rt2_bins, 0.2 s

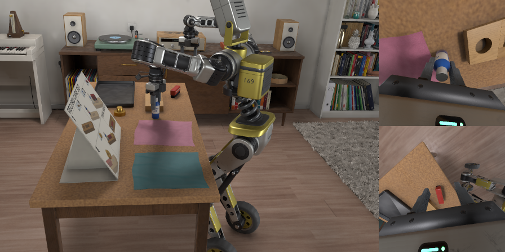R 410 -270 189, 0 0 -100, -97 -23 0, 61. L 345 184 63, 1 0 -100, 6 -100 0, 35. Base. Camera -498 1539 691, 40 -82 -42, -89 -46 5

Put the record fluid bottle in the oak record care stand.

0 128 128 128 128 128 128 114 128 128 129 128 128 128 198 128 128 128
